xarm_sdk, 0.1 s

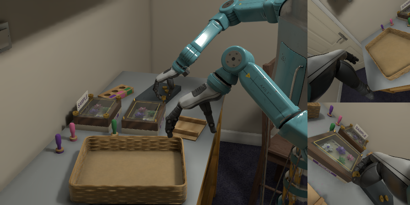R 485 -399 876, 0 -1 -100, 94 -33 0, 16, tips 15 33 124, 23 63 125, 6 64 125. L 478 233 1056, 0 0 -100, -100 0 0, 96, tips 15 12 123, 21 -106 124, 4 -106 125. Base. Camera 646 1108 1547, -7 -91 -42, -100 8 -1
right.set_servo_cartesian([485.0, -398.9, 875.6, -180.0, 0.5, 70.8])
right.set_gripper_position(142)
right.move_thumb(15.2, 32.6, 123.9)
right.move_index(23.4, 63.5, 125.1)
right.move_middle(5.7, 63.9, 124.9)
left.set_servo_cartesian([478.2, 233.2, 1056.1, 180.0, 0.0, -90.0])
left.set_gripper_position(850)
left.move_thumb(15.2, 12.0, 123.1)
left.move_index(21.2, -105.7, 124.2)
left.move_middle(4.1, -106.2, 125.3)
base.move(0.0, 0.0, 0.0)

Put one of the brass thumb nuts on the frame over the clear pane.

right.set_servo_cartesian([484.9, -398.8, 870.7, -179.9, 0.3, 70.8])
right.set_gripper_position(13)
right.move_thumb(16.6, 52.9, 116.8)
right.move_index(21.7, 52.2, 121.4)
right.move_middle(6.3, 54.6, 120.9)
left.set_servo_cartesian([478.2, 233.1, 1056.1, 180.0, 0.0, -90.0])
base.move(0.0, 0.1, 0.0)
